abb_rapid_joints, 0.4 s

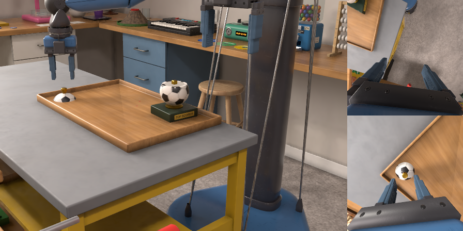R joints 28 17 68 0 -85 -73, 483 -427 88, 0 0 -100, -71 71 0, 46. L joints 1 26 89 0 -115 -1, 576 223 276, 0 0 -100, 0 100 0, 94. Torso joints 805. Base. Camera 1324 651 426, -75 -57 -34, -61 79 1
T_ROB_R: MoveAbsJ [27.6,16.9,68.5,0.0,-85.3,-72.7], vmax, fine, tool0;
T_ROB_R: g_MoveTo 46.4;
T_ROB_L: MoveAbsJ [0.8,26.0,88.8,0.0,-114.8,-0.8], vmax, fine, tool0;
T_ROB_L: g_MoveTo 94.0;
Set_torso [805.3];
Set_base [0.0,0.0,0.0];

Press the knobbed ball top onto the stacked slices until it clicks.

T_ROB_R: MoveAbsJ [27.7,19.0,58.1,0.0,-77.1,-72.7], vmax, fine, tool0;
T_ROB_L: MoveAbsJ [0.9,26.0,88.9,0.0,-114.9,-0.9], vmax, fine, tool0;
Set_base [-0.1,-0.1,0.0];
